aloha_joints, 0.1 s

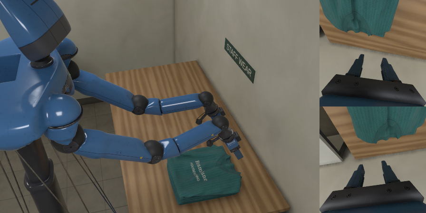R joints -10 50 53 -5 -75 10, 790 -109 269, 45 0 -89, 0 100 0, 51. L joints -13 51 49 -6 -74 13, 792 77 269, 46 0 -89, 0 100 0, 50. Torso joints 781. Base. Camera 223 -1076 1389, 16 77 -61, 97 -23 -3
[-0.223, 0.897, 0.853, -0.105, -1.288, 0.226, 0.54, -0.174, 0.864, 0.917, -0.081, -1.316, 0.172, 0.54, 0.781, 0.000, 0.000, 0.000]

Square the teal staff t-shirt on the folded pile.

[-0.223, 0.900, 0.859, -0.105, -1.297, 0.225, 0.54, -0.174, 0.869, 0.917, -0.081, -1.321, 0.171, 0.54, 0.768, 0.000, 0.000, 0.000]
